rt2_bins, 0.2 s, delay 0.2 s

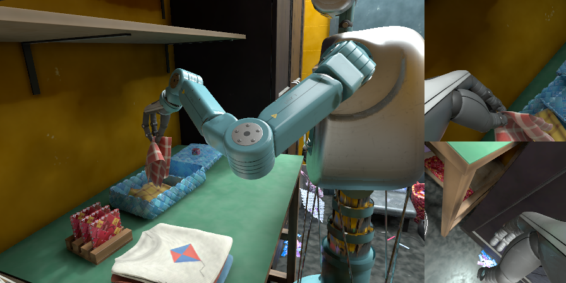R 141 -401 733, -34 0 -94, 94 0 -34, 42, tips 15 18 124, 21 75 126, 4 75 125. L 578 261 1019, 24 -6 -97, -95 20 -25, 0, tips 15 -37 125, 22 -52 126, 4 -51 125. Base. Camera 83 973 1258, 38 -88 -30, -92 -38 -5

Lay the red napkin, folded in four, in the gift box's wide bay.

0 128 128 128 128 128 128 144 128 128 128 128 128 128 128 128 128 149 125 124 128 128 128 255 128 128 128 128 128 128 128 128 128 128 128 128
